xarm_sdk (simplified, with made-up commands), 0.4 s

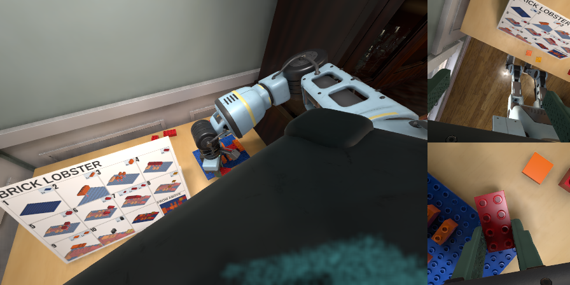R 354 -212 59, -21 -15 -97, -72 69 5, 30. L 371 333 632, 0 0 -100, 0 -100 0, 110. Base. Head -35 54. Camera 151 -42 610, 48 -34 -81, -58 -82 0
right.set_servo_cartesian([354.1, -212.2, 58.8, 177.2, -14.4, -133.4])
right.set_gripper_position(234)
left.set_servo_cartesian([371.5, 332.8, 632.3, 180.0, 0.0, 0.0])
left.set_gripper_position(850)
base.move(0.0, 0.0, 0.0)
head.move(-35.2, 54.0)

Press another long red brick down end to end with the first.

right.set_servo_cartesian([422.1, -239.8, 69.0, 175.3, -15.6, -99.0])
right.set_gripper_position(3)
left.set_servo_cartesian([371.1, 332.4, 633.2, 179.9, -0.1, 0.0])
base.move(-0.1, -0.2, 0.0)
